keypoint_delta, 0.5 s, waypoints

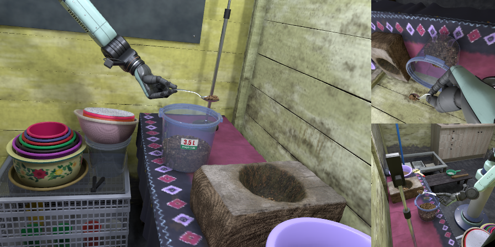R -8 256 913, 92 -14 -38, 14 99 -2, 0, tips 16 41 124, 17 51 125, 7 45 63, -10 43 56, -22 42 51. Camera 493, 4 37 93, 99 -12 0

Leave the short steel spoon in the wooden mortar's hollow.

R568502277518505568517506567t506532483i506471484m500500500r500500500l501500500
